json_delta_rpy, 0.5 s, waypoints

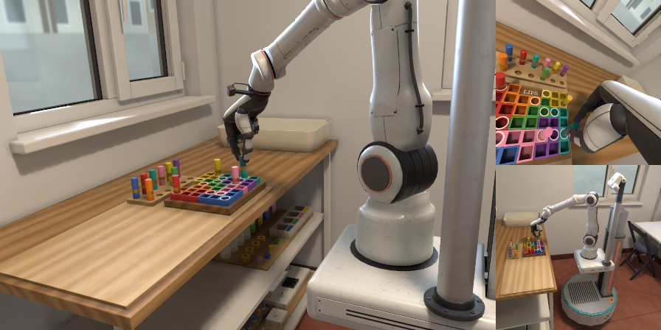R 536 -243 111, -4 1 -100, 88 -47 -4, 5, tips 22 47 176, 23 82 178, 9 64 89, -14 61 80, -31 59 72. Base. Camera -63 840 426, 46 -85 -27, -89 -46 -5

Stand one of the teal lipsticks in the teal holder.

{"arm": {"position": {"x": -6.8, "y": 3.5, "z": -13.5}, "rotation": {"roll": -2.2, "pitch": -5.4, "yaw": 0.1}, "grip": 0.00, "thumb": {"thumb_x": 0.0, "thumb_y": 1.0, "thumb_z": -0.5}, "index": {"index_x": 0.0, "index_y": -0.9, "index_z": -0.5}, "middle": {"middle_x": -0.1, "middle_y": 0.0, "middle_z": -0.1}, "ring": {"ring_x": -0.2, "ring_y": 0.4, "ring_z": -0.3}, "little": {"little_x": 0.9, "little_y": -0.5, "little_z": -0.2}}, "base": {"forward": -0.1, "left": 0.1, "turn_left": 0.0}}
